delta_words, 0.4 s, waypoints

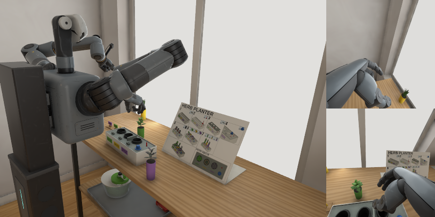R -148 374 1169, -13 89 43, 98 4 21, 36, tips 17 20 124, 26 73 125, 6 73 124, -13 41 67. L -312 204 1461, 54 71 45, 64 0 -77, 41, tips 17 -7 124, 27 -85 125, 6 -44 74, -13 -40 67. Camera 616, 1 29 96, 100 -3 0

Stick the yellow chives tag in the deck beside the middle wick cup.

R left 65 down 26 away 156 tipaway 4 ccw 23 tipright 2 close 1t500500500i500500500m500500501r500500500 L right 0 close 1t500500500i500499500m500500500r500500500
